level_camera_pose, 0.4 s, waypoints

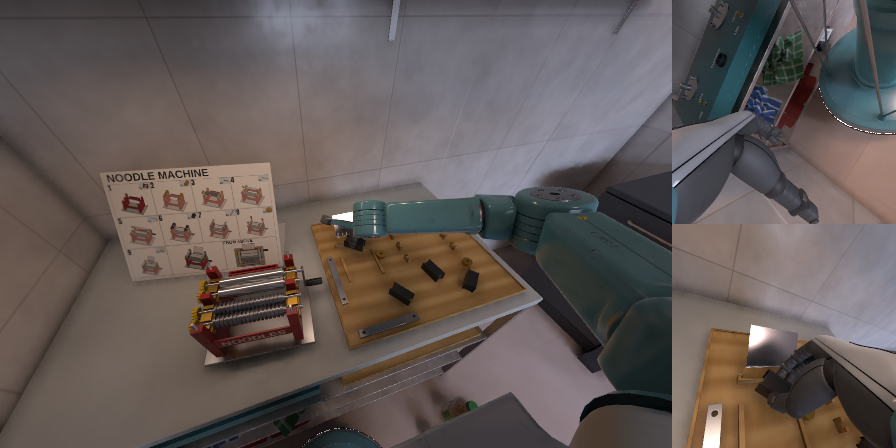R 53 483 441, -19 98 8, 38 0 93, 22, tips 15 29 124, 20 65 125, 4 66 124. L -308 749 -227, -14 89 -44, 6 -43 -90, 96, tips 15 12 123, 21 -106 124, 4 -106 125. Base. Head -17 43. Camera 1359, 0 69 73, 100 0 0
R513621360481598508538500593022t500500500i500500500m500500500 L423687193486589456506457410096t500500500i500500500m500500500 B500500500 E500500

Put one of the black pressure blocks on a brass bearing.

R510604359480598506530500595007t502520494i500486495m500494498 L423687193486589457506458410096
